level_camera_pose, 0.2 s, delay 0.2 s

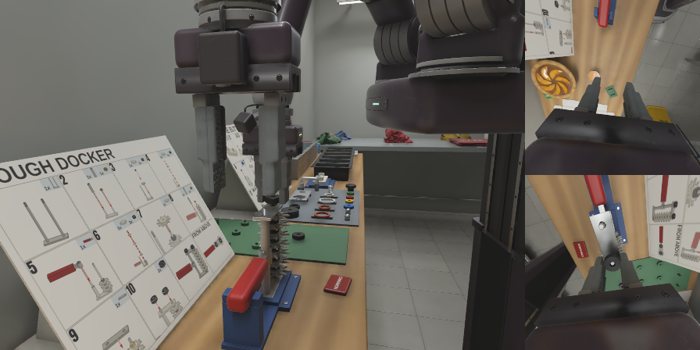R 16 157 608, -1 100 0, -94 -1 33, 29. L -19 63 306, 0 100 0, 96 0 -27, 42. Base. Camera 326, 0 19 98, 100 2 0
R504539402499600500406499533029 L495516326500600500596500473042 B500500500

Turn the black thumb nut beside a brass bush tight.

R504540402500600500401500514044
